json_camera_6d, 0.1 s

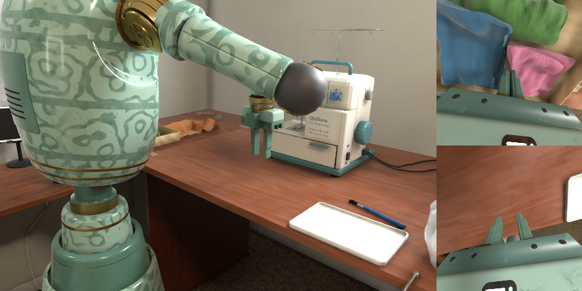R 115 18 961, 2 95 30, 65 22 -73, 30. L -359 -59 1392, -1 95 30, 72 22 -66, 3. Base. Camera 416, 0 -95 -31
{"right": {"position": [0.115, 0.018, 0.961], "rotation": [0.761, -0.207, 0.615, 0.649, 0.220, -0.729], "gripper": 0.030}, "left": {"position": [-0.359, -0.059, 1.392], "rotation": [0.695, -0.213, 0.686, 0.719, 0.215, -0.661], "gripper": 0.003}, "base": [0.000, 0.000, 0.000]}

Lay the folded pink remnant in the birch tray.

{"right": {"position": [0.116, 0.018, 0.961], "rotation": [0.761, -0.207, 0.615, 0.649, 0.220, -0.729], "gripper": 0.030}, "left": {"position": [-0.364, -0.054, 1.399], "rotation": [0.695, -0.213, 0.687, 0.719, 0.216, -0.660], "gripper": 0.004}, "base": [0.000, 0.000, 0.000]}
